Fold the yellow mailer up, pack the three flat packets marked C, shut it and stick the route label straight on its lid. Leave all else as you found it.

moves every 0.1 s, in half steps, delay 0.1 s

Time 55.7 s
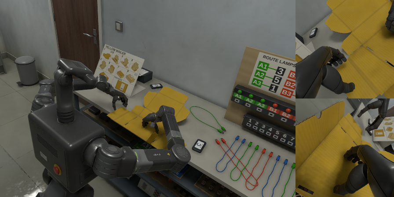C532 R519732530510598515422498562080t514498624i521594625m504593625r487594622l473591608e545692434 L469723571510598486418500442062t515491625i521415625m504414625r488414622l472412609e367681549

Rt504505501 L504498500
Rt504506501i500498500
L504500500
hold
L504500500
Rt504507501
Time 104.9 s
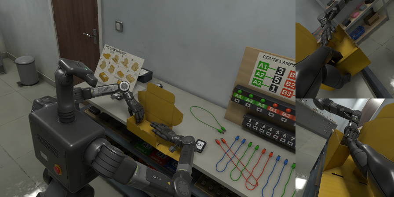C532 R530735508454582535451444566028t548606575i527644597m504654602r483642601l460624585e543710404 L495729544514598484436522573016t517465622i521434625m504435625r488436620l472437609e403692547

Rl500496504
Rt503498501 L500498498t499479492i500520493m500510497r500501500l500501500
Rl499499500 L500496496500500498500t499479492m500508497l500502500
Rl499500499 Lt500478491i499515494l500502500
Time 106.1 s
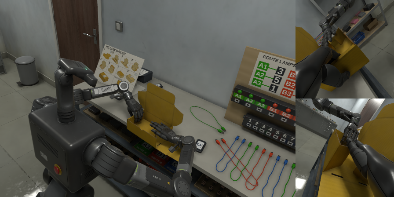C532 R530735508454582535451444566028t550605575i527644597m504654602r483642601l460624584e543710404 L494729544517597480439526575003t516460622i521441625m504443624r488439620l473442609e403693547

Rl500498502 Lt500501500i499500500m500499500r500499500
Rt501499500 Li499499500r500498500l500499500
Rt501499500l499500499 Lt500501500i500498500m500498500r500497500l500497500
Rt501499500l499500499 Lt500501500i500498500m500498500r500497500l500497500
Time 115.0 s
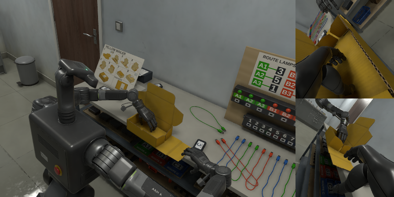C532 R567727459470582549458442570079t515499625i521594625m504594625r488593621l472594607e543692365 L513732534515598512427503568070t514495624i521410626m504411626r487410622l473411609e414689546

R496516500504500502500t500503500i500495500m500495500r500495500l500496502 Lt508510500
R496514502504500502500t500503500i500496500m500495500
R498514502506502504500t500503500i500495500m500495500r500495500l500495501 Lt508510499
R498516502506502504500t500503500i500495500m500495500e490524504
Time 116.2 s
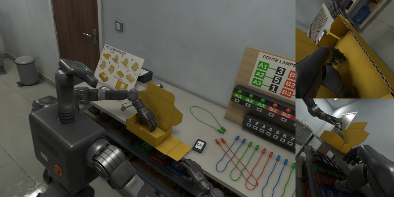C532 R562746463461558572473418551057t515510625i521582625m504582625r488583621l472584609e530720376 L513732534514598512426502568075t516500624i521410626m504411626r487410622l473411609e414689546

R479476523502496500500t499500500i500501500 Lt500487501i499506500m500503499
R489446518494492496500m500501500 Lt500480500i499509500m500504499
R497428518488490492500 Lt501482500i500507500m500503500
R503422524484488489500 Lt501487500i501503500m500500501
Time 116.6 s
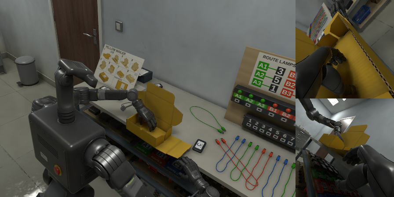C532 R559740467458558570471418550055t515512625i521582625m504581625r488583621l472584609e532718375 L512732535514598512426502567067t515496624i520414625m504414625r487410622l473410609e413689546

R503422532481484487500 Lt501491500i501500500m500498500
R502422540479482487500e549450526 Lt501494500i501499500m500498500
R496426544477480485500 Lt501495501i500498500m500498500
R492430548477480483500 Lt500496501i500497500
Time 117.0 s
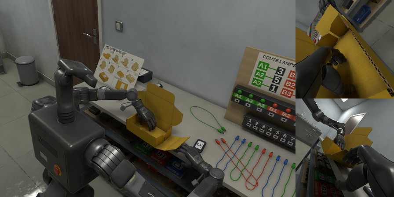C532 R559727472457568559460427555055t515512625i521582625m504581625r488583621l472584609e539711378 L512732535514598512426502567067t515496624i521416625m504413625r487410622l473410609e413689546

R488434554481480485500m500502500 Lt500496501i500496500m500499500
R486442561485482487500 Lt501496500m500499500
R484454561492484492500 Lt501496500
R482462563498486498500 Li501497500
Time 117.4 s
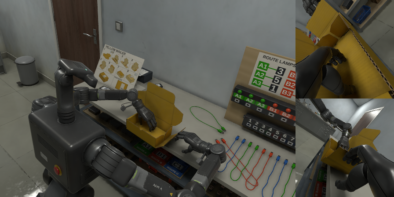C532 R557714481458580543444440557055t515512625i521582625m504582625r488583621l472585609e547703390 L513732534514598512426502567070t514498624i520414625m504411625r487410622l473410609e413689546

R476474559506490508500 Lt501497501
R464482553515496515500
R465492537515500515500
R479496521
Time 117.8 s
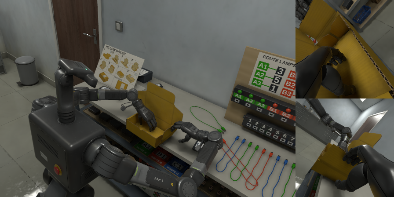C532 R551708494451575543444434550055t515512625i521582625m504582625r488583621l472585609e547705404 L513732534514598512426502567072t515498624i521412625m504411625r487410622l473410609e413689546

hold
hold
Rm499501500
R496500504500500502500
R483500515504500506500e496506502
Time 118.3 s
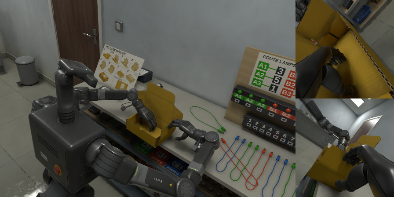C532 R549708495449573545445432549056t515512625i521582625m504583625r488583621l472585609e546705404 L513732534514598512426502567071t515498624i521412625m504411625r487410622l473410609e413689546

R469502527508500508500e490514508
R459506536508500508500e486520513
R459506536506500508500m501500500
R459512534504500506500m501499500
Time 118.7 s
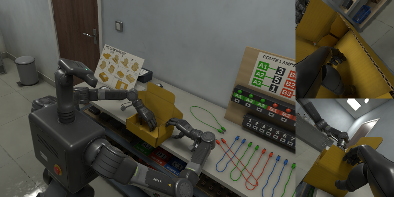C532 R543708500446568549449427546056t515512625i521582625m503583625r488583621l472585609e544709406 L513732534514598512426502567071t515498624i521412625m504411625r487410622l473410609e413688546

R463520531
R471532527502500502500
R479542519i501502500m500501500l500501500
R486546513496500496500
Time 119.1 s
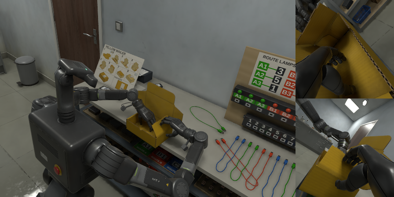C532 R537713506444566550451424544056t515512625i521582625m504583625r488583621l472585609e541713409 L513732534514598512426502567071t515498624i521412625m504411625r487410622l473410609e413688546

R494540508492500488500i500501500m500499500
R498524504492500490500m500497500
R498510502m500496500
Ri500498500m500495500
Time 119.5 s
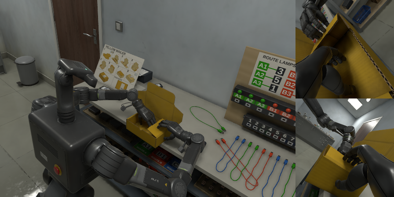C532 R535719507447570548448428546059t515511625i521584625m504586625r488583621l472586609e540713409 L513732534514598512426502567071t515498624i521412625m504411625r487410622l473410609e413688546

R500500502 Li500499500
Rt500499500i500498500m500495500
hold
hold
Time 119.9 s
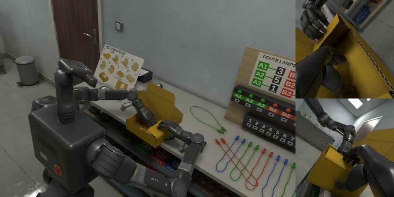C532 R535719507447570547448429547057t515511625i521583625m504584626r488583621l472586609e540713409 L513732534514598512426502567071t515498624i521412625m504411625r487410622l473410609e413688546

Ri499499500m500496499
hold
R498500504494500494500i500501500r500501500
R492498510485500485500
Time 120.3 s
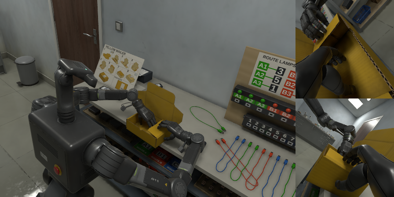C532 R535719507447570547448429547057t515511625i521582625m504583625r488583621l472586609e540713409 L513732534514598512426502567071t515498624i521412625m504411625r487410622l473410609e414688546

R487498515477500475500m500498500
R485502515473500471500e524462507
R486506513473500469500t501501499i500499500r500496500l500496500
R490512510475500471500t501506499i500496500r500493500l500494500
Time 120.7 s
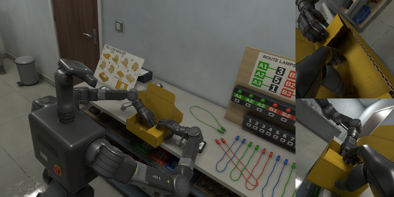C532 R534720508458583537438444555057t515510625i521583625m504581625r488584621l472586609e544708411 L513732534514598512426502567072t515498624i521412625m504411625r487410622l473410609e413688546

R492514508475502473500t501507499
R494516506477502475500t500507500i500496500m500498500r500496500l500497500
R496516504481500477500t500507500i500496500m500496500r500497500l500497500
R498516504483500483500m500495500r500497500l500497500
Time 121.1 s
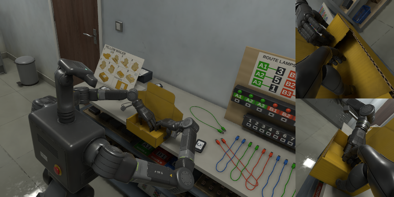C532 R533723509478595520429470564049t515515624i521579625m504580625r488577621l472579609e547701414 L513732534514598512426502567072t515498624i521412625m504411625r487410622l473410609e413688546

R498514502485500485500t500506500i500496500m500496500r500497500l500497500
R500514502487500486500t500506500i500496500m500496500r500497500l500497500
R500512500490500488500i500496500r500497500l500497500
R500512500490500490500t500506500i500496500m500496500r500496500l500496500
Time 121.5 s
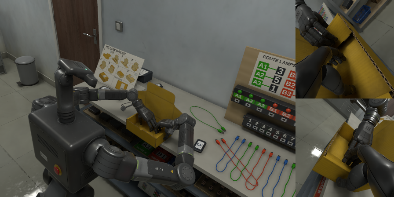C532 R534726509488599511427484566041t515519624i521575625m504575625r488573621l472575609e548699417 L513732534514598512426502567072t514498624i521412625m504411625r487410622l473410609e414688546

R500508500494498492500t500506499i500496499r500499500
R502508498494498494500t501506499i500496499m500496500r500499500l500497500
R502508498t501507499i500496500m500496500r500499500l500497500
R502508498496500498500t500507499i500495500
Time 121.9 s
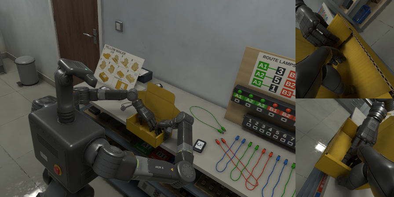C532 R535727508494600506426491566033t515524624i521572625m504572625r488571621l472571609e548698418 L513732534514598512426502567071t514498624i521412625m504411625r487410622l473410609e414688546

R502508498t500507499i500495500m500496500l500498500
R504506498498500498500t500509498i500494499m500496499r500499500l500497500
R504506498498500498500t501509498i500494499m500495499
R504504498t501509498i500494499m500495499l501497500
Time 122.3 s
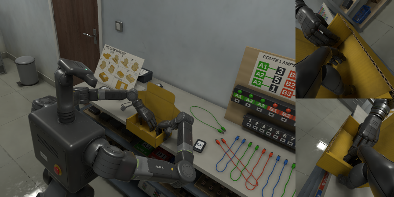C532 R535728507495600505426493567025t515528623i521568625m504568625r488570621l472568609e548697417 L513732534514598512426502567072t515498624i521412625m504411625r487410622l473410609e414688546

R502504498t501509498i500493498m500495499r500499500
R504506496t501510498i500492498
R504506496t501511498i499491498m500494499r500499500l500499500
R506508496t501511497i499490498m500493498r500498500
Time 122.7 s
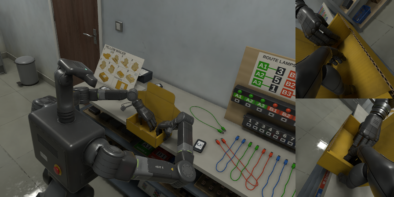C532 R536728507495600504426494567021t515531623i521567625m504567625r488568621l473565609e548697417 L513732534514598512426502567071t514498624i521411625m504411625r487410622l473410609e414688546

R506508496t501512497
Rt501512496i500489497m500492497r500498500
Rt501513496i500488497r500498499
Rt501514495i500487496r500497499
R506508496500498502500t501515495m501491497
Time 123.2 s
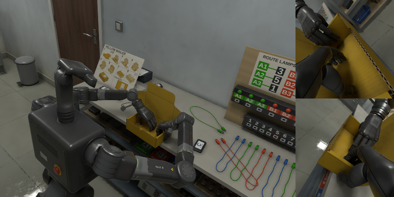C532 R536728507495600505426493567019t515532623i521566625m504567625r488567621l473565609e548697417 L512732534514598512426502567071t514497624i521411625m504411625r487410622l473410609e414688546

R506506496504492508500t501516495i499486496r500498500
R508506494508488512500t502517494
R508506494511486516500
R508504496511484516500t501518493i500484494m500490496r500497499
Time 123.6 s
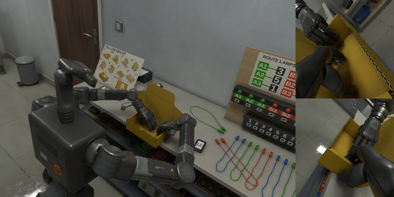C532 R536728506489599509423486562018t516534622i520567625m504567625r488566621l473565609e548698417 L513732534514598512426502567071t514497624i521411625m504411625r487410622l473410609e414688546

R506504496513484516500i500482494m500489496r500496499
R504502496511488514500
Rt499518493i500480493
R500500498502496504500t499520493i500479493m501488496r500497500l500497500
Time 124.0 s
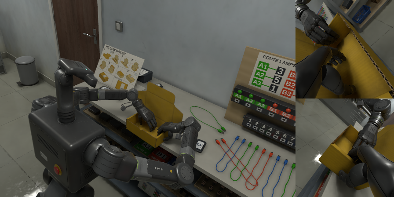C532 R537729506479597514419475553013t517536621i520566625m504564624r488563621l473565609e547700417 L513732534513598512426502567072t515498624i521411625m504411625r487410622l473410609e414688546

hold
R498500500t500521492i499481493r500498500l500497500
Rt501522491i499484494m500495499r500497499l500497500
Rt501523490i499483493m500494498
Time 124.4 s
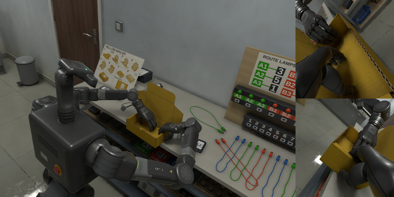C532 R537729506478597514419474553004t516540621i521559624m504558623r488560620l472561609e547701418 L513732534514598512426502567072t515499624i521412625m504411625r487410622l473410609e414688546

Rt501524489i499481492m500493497l500498500
Rt501525488i499480492m501491497r500499500l500498500
L496516502
L494478502
L492434502
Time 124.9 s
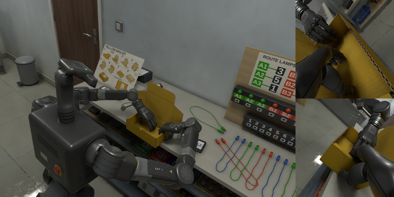C532 R537729506478596514419474552003t516540622i520559625m505557624r488558620l472558609e547701418 L512731534513598512426502567070t515497625i521411625m504411625r487410622l473410609e413688546

L488394502t500499500i500499500m500499500
Rt501525488i500480491m500491495r500499500 L478388501498498498500t500501500e485446519
L468406505498492498500
R498500500 L462430511496482498500
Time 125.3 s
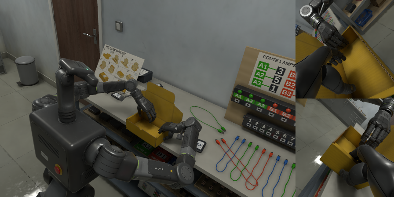C532 R537729506478596514419474552003t515540622i519559625m504558624r488558620l472558609e547701418 L509711535515598511424504565071t515496625i521410625m504410625r487410622l473410609e410679550

R514500503 L455458516494474496500
R532500511500498500500i501479491m500490495r500498500 L449476520494466496500
R545500514 L445488522494462496500
R545500514500496500500 L447490522494460496500t500501500i500499500m500499500r500499500l500498499
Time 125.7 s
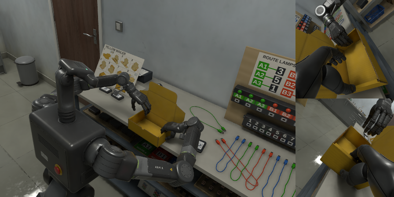C532 R542729507478596514418474552003t514540622i516559624m503558624r488557620l472558609e547700420 L501705539515598510414508550071t515496625i521410625m504410625r487410622l473410609e401677552

R544500512t502524489i504478490m501490494r500498499 L447490520494460496500
R547500514500498500500 L447490520492460496500
R547500514500498500500 L447490520492462496500
R544500512i500479491 L447490520494462496500l499496499
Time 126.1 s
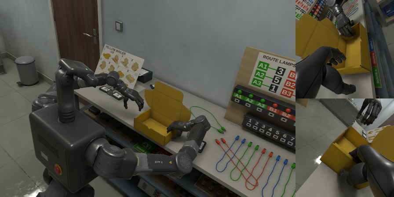C532 R552729511477596513418473550003t515540622i521559625m503557624r487557620l472558609e546694431 L488703544515598509403513520072t515497625i521410625m504410625r487409622l473411609e383676553

R530500507500498498500 L447488520494460496500
L447490520494460496500i500499500m500499500r500499500e442488490
Rt498524488i496481491l501497499 L447490520494462498500e444486490
L447490520494462498500
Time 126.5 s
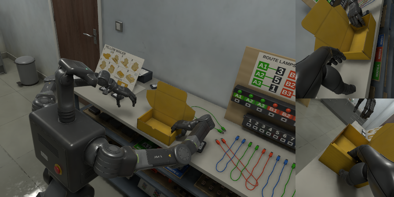C532 R556729512478597513417474549003t516540622i523558625m503557623r487557620l472558609e545690435 L477701548515598509402516492073t515497625i521409625m504409625r487408622l473408608e370674551

L449490520494462496500
L449488520494460496500t500501500l500499499
L449490520492460496500
Rt499524489i501480491m502489494r501497499 L451490520494462496500
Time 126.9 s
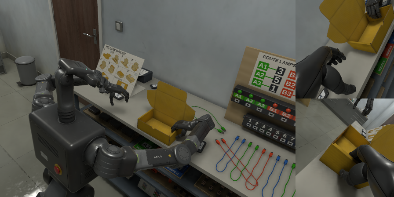C532 R556729512478597513417474549003t515540622i519559625m503557623r487557620l472557609e545690435 L467699552516598509408518464074t515498625i521409625m504409625r487408622l473409609e360673548

L464492513496476498500
L486496505498490500500
Ri495483492l500499500 L498498498
R498502498
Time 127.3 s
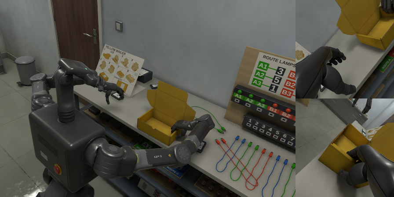C532 R556729512478597513417475549003t517539623i525558625m505557623r488556620l473557609e545690435 L462699554516598508413518454074t515498625i521409625m504409625r487408622l474410609e357672546

hold
Ri499481491
hold
L502498498
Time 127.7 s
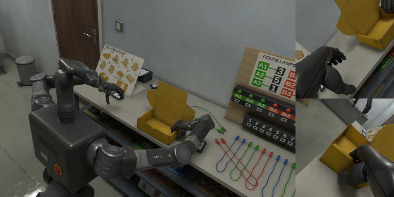C532 R556729512478597513417475549003t515539622i517558624m504557623r488557620l472557609e545690435 L462699554515598508413517454074t515498625i521409625m504409625r487408622l474410609e357672546

L502498498
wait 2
Rt499519492i503483493m500491495
Rt499508497i502494498m500496498r500499500l501500500
Rt500499500i499500500m500501500r500501500l500501500
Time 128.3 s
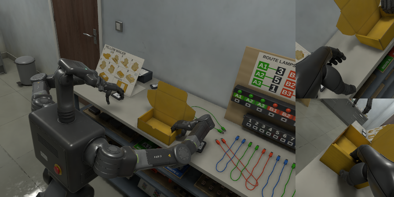C532 R556729512478597513417475549003t515539622i517558624m504557623r488557620l472557609e545690435 L463699554515598508413517454074t515498625i521409625m504409625r487408622l474410609e357672547

Rt500499500i498501500r500501500l500501500
Rt500498500i498501500m500501500r500502500l500502500 L500498498
Rt500498500i499502500m500502500r500503500l500503500
Rt500497500m500502500r500503500l500503500
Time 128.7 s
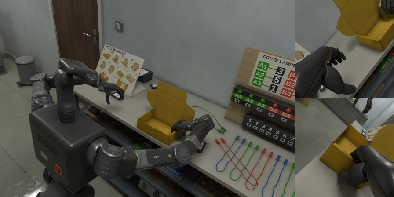C532 R556729512478597513417474549008t515537623i516560625m504559624r488558621l472558609e545690435 L463699554515598508413517454074t515498625i521409625m504409625r487408622l474410609e357672547

Ri500500499
Rt500497500i501500500m500501500r500503500l500503500
Rt500496501i502502500m500502501r500503501l500506500
Rt500496501i503503501m500503501r500503501
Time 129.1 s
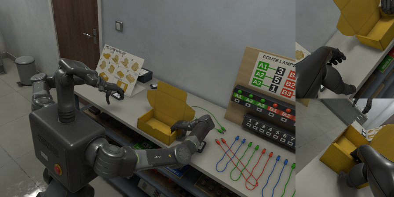C532 R556729512478597513417474549013t515533623i517561624m504561624r488562621l472563609e545690435 L463699554515598508413517454074t515498625i521409625m504409625r487408622l474410609e357672547

Rt500497501m500503501l501503500
Rt500498501i502501501m500502501r500501500
Ri502501500r500501500
hold
hold
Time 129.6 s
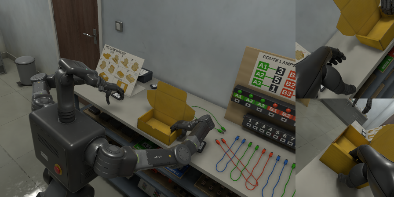C532 R556729512478597513417474549020t515529624i521565625m504565625r488565621l473567609e545690435 L463699554515598508413517454074t515498625i521409625m504409625r487408622l474410609e357672547

R500496494
hold
hold
hold
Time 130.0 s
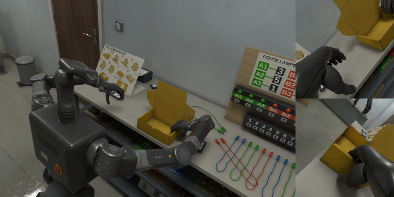C532 R556729512478597513417474549020t515529624i521565625m504565625r488565621l473567609e545690434 L463699554515598508413517454074t515498625i521409625m504409625r487408622l474410609e357672547

R498462498496508492500
R498426500489514484500t500501500i500499500m500499500r500499500e521472473
R502414500489516482500t501504499e523460481
R506430504489514484500t500502500m500498500r500498500l500498500
